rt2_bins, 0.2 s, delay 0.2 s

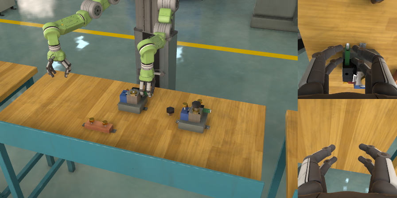R 554 -204 89, 0 0 -100, 48 -88 0, 58, tips 18 -37 147, 18 37 147, -18 37 147, -18 -37 147. L 426 300 67, 0 0 -100, 96 29 0, 22, tips 19 19 146, 18 -19 147, -18 -19 147, -18 18 147. Base. Camera 1565 1082 991, -68 -46 -57, -55 83 -2

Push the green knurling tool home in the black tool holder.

0 128 128 128 128 128 128 137 128 128 128 128 128 128 128 128 128 128 128 128 121 150 128 128 128 128 211 128 128 128 128 128 128 128 128 128 128 128 128 128 128 128
